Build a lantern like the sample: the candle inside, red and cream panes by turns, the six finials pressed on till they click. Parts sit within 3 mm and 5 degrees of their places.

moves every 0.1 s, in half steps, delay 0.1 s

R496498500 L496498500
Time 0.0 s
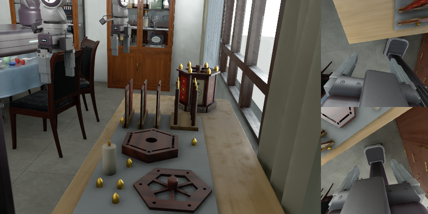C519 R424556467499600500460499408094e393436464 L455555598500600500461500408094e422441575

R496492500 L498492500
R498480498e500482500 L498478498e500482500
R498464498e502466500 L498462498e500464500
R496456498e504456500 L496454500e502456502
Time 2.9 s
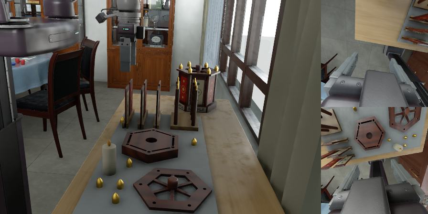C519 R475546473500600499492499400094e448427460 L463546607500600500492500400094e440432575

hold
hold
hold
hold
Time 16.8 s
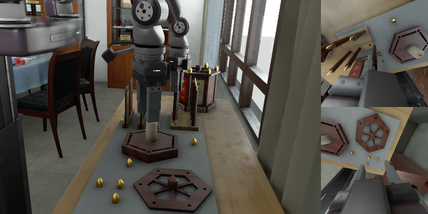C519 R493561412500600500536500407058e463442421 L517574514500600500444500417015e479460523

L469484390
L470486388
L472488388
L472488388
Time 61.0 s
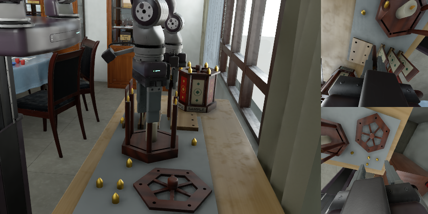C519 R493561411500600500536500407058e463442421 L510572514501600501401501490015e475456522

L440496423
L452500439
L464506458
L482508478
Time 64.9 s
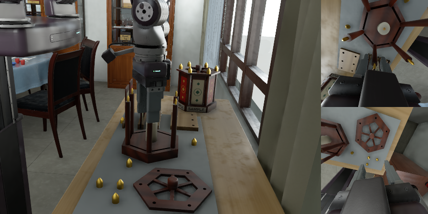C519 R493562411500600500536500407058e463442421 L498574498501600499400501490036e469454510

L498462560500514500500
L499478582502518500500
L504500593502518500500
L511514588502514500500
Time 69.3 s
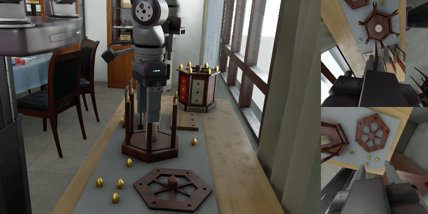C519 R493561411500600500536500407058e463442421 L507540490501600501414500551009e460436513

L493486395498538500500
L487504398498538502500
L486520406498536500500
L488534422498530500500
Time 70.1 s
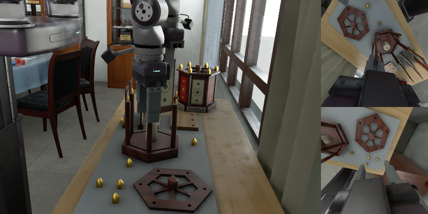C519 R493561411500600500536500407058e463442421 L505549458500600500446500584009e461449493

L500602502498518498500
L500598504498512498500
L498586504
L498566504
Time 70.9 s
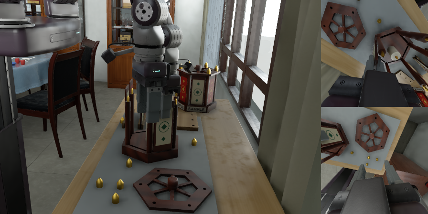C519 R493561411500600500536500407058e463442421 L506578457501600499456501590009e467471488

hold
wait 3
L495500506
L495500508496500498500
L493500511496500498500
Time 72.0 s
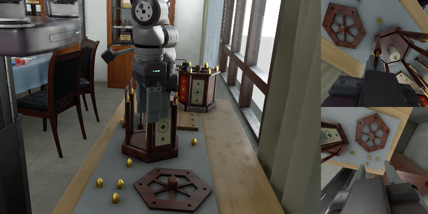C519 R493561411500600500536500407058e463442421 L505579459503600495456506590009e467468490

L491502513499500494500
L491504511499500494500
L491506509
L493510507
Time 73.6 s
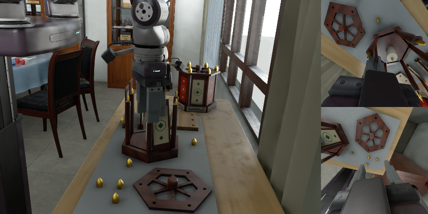C519 R493562411500600500536500407058e463442421 L502579462510599491456513589010e465465492

hold
hold
hold
L502498498502500502500
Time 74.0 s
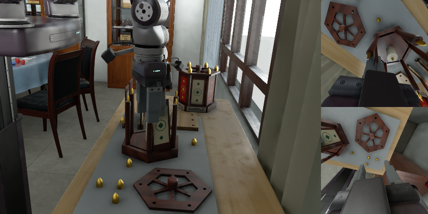C519 R493561411500600500536500407058e463442421 L502579462510599491456513589009e465464491

L507496493505500507500
L509496489507500509500
L509498489507502509500
L509498489507502509500
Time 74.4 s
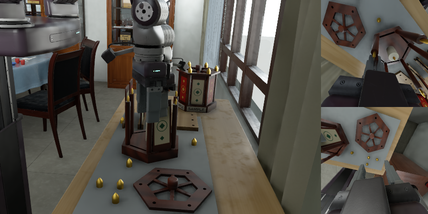C519 R493561411500600500536500407058e463442421 L504578460505600495456507590009e466466490

L509496491507500509500
L505498494
L500502500
hold
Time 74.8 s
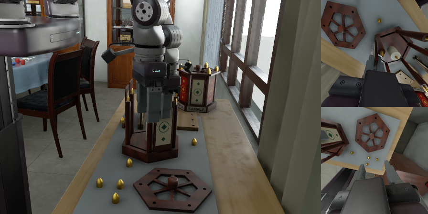C519 R493561411500600500536500407058e463442421 L506578458501600499456501590009e468471489

hold
hold
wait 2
L498500504500500496500
L497500510503500488500
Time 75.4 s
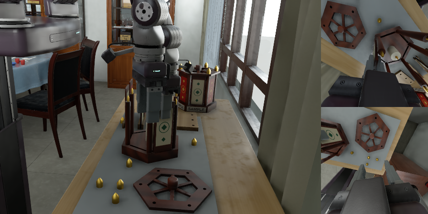C519 R493561411500600500536500407058e463442421 L506579458501600499456501590009e468471489

L499500514504500482500
L498502516504500480500
L498502516504500480500
L497500514503500486500
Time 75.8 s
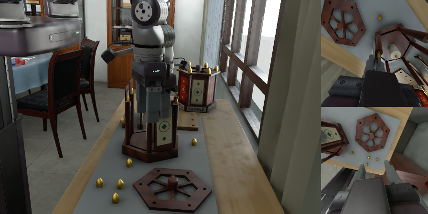C519 R493561411500600500536500407058e463442421 L506578459511599499456505590010e465468488

L495500513501500490500
L493498513501500492500
L491496513501500494500
L493500509
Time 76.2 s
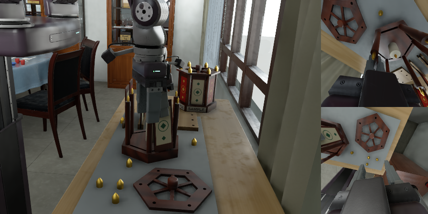C519 R493562411500600500536500407058e463442421 L505578461519598498457510590010e463465489

L495504508
L495504508
L495504510504500496500
L493504511
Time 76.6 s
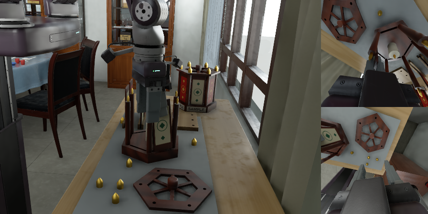C519 R493561411500600500536500407058e463442421 L504578462520598497457511590010e463465489

L491504511
L491504513
L491504511
L493504505
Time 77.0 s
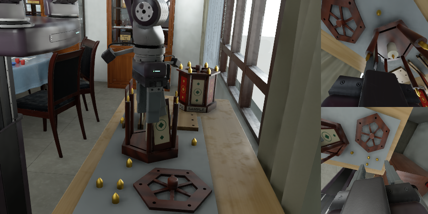C519 R493562411500600500536500407058e463442421 L503579463521598498457511590010e462464489

L494502503504500502500
L498504502504500504500
L500506502503500506500
L504508502503500506500
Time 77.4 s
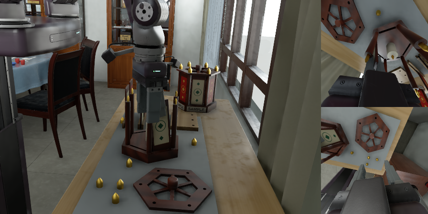C519 R493561411500600500536500407058e463442421 L503579462520598499457510590010e462465489

L506510501503500506500
L506514501504500504500
L506516501506500505500
L500500502498500500500
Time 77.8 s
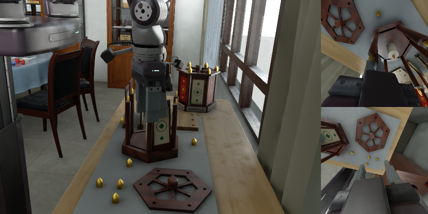C519 R492561411500600500536500407058e463442421 L504579461516599500457507590009e464467488

L497500506496500498500
hold
hold
hold
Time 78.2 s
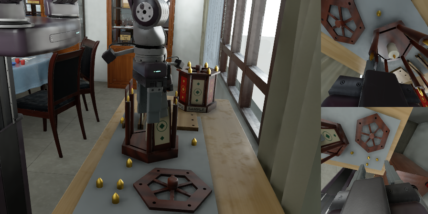C519 R493562411500600500536500407058e463442421 L504579462516599500457508590009e464466489

hold
L502496496504500502500
L507494491505500507500
L510492485507500507500
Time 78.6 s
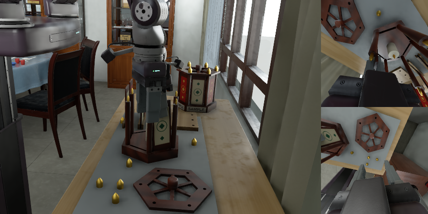C519 R493561411500600500536500407058e463442421 L504579461516599501457506590009e464466488

L510494485506500505500
L505496488502500502500
L500500498
L498500502
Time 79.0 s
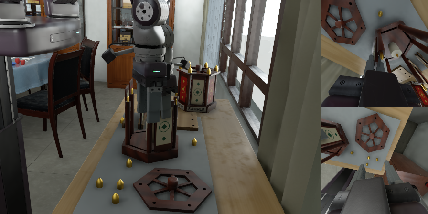C519 R493562411500600500536500407058e463442421 L506578458512599505456500590009e465469486

hold
hold
hold
hold
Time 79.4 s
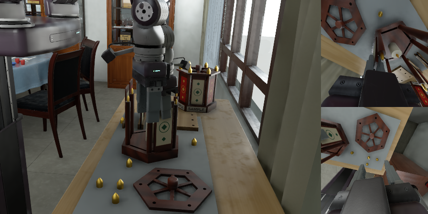C519 R493561411500600500536500407058e463442421 L506579458511599505456500590009e465470486

L499498506500500496500
L499500512501500490500
L499500514502500484500
L500500516502500482500
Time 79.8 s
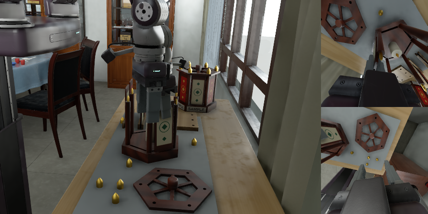C519 R493561411500600500536500407058e463442421 L506578459515599505456503590010e464469486

L500502516504500482500
L498500516501500486500
L495498513501500490500
L493498513501498492500
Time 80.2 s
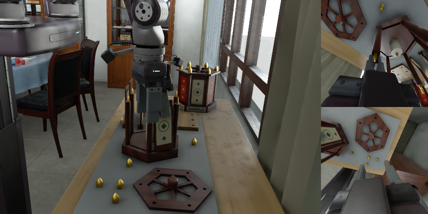C519 R493562411500600500536500407058e463442421 L506578461525597503457508590010e462467487

L491496513501498494500
L491498511
L495502510
L495504508504500498500
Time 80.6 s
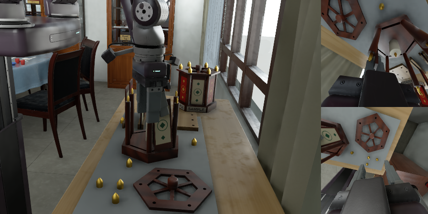C519 R493561411500600500536500407058e463442421 L505578462528596501457511590010e460465488

L495504510
L493504511504498496500
L493504513
L493504513
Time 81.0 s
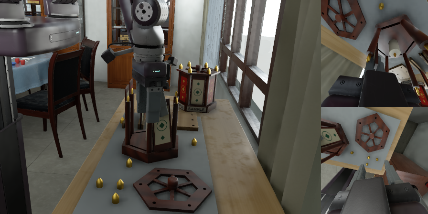C519 R493562411500600500536500407058e463442421 L505578463530595501457513590010e459466488

L491504513
L493504509
L493502505
L496504504506502505500
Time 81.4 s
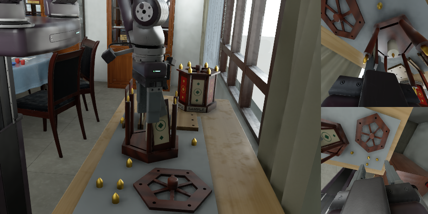C519 R493562411500600500536500407058e463442421 L504579463530595502457512589010e458466489

L500506502505502507500
L502506502503500506500
L504510502503500506500
L506512501
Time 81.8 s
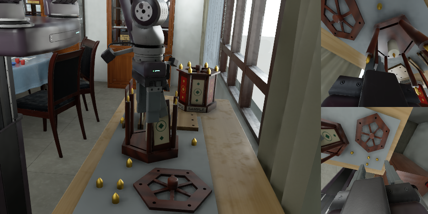C519 R493561411500600500536500407058e463442421 L505579463528596504457509590010e460466488

L508514501504500504500
L500500502500500500500
L497500506498500498500
L498500504
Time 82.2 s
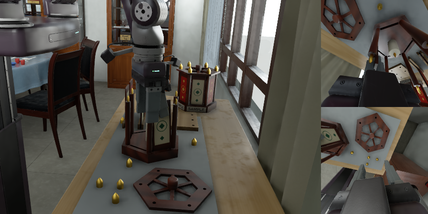C519 R493562411500600500536500407058e463442421 L505579462526596504457508590009e461467487

hold
hold
hold
L504496496504500502500
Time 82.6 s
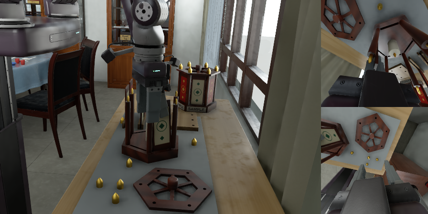C519 R493561411500600500536500407058e463442421 L505579462527596504457508590009e461466487

L509494491505500507500
L512494485505500509500
L510494485505500509500
L505496488
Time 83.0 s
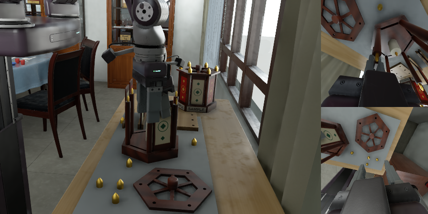C519 R493561411500600500536500407058e463442421 L507579461522597508456502590009e462468485

L500500496
L498502502
L498500504
hold
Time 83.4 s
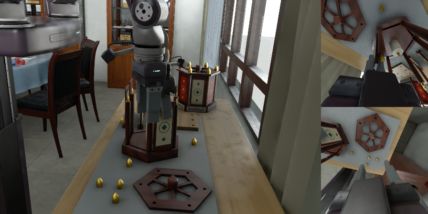C519 R493561411500600500536500407058e463442421 L508579459520598509456501590009e463470485

hold
hold
L498498504
L497496508498500498500
L495494512
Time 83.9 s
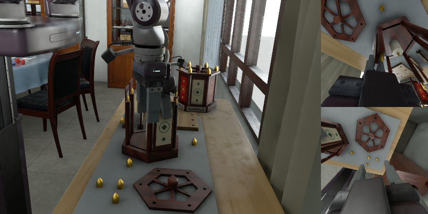C519 R493562411500600500536500407058e463442421 L507579459520598509456501590009e463469485

L493492511496500496500
L493490511496500496500
L493492511496500496500
L495494512496498496500
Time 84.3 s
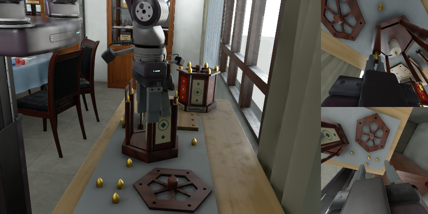C519 R493561411500600500536500407058e463442421 L507578461522597507456504590009e462467486

L493496511497498494500
L493494509497500494500
L491496509
L493500507500500496500
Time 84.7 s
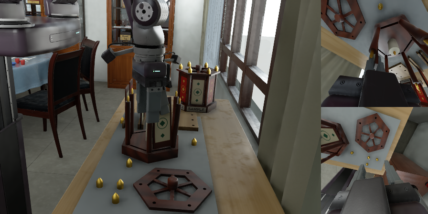C519 R493561411500600500536500407058e463442421 L505577463526597504456508590009e461464488

L496504504
L496504504
L495502506500500498500
L493498507
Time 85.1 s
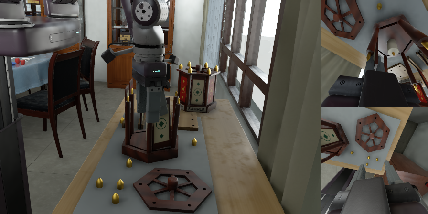C519 R493561411500600500536500407058e463442421 L505578463527596504456509590009e460465488

L493498507500500498500
L493498507
L493498505
L494500503
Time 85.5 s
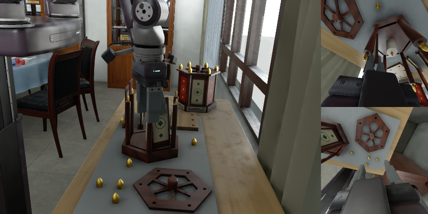C519 R493561411500600500536500407058e463442421 L504577464528596504456509590009e459464488

L496502500500500502500
L500502498502500504500
L504504498502500504500
L506504499502500504500
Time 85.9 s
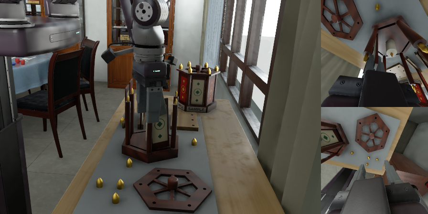C519 R493561411500600500536500407058e463442421 L503578464527596504456508590009e460465488

L506504499502500504500
L506506497502500502500
L508508497502500500500
L506510497502500500500
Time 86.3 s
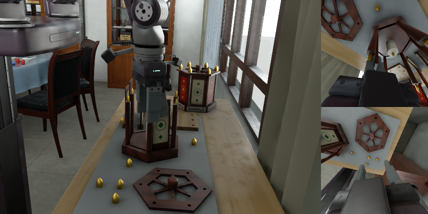C519 R493561411500600500536500407058e463442421 L505579463522597506456504590009e462466487

L506512497504500500500
L507516495504500500500
L500500504498500500500
hold
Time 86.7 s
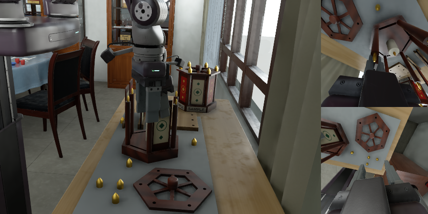C519 R492561411500600500536500407058e463442421 L506579462520597510456500590010e463468485

L497500506
hold
hold
hold
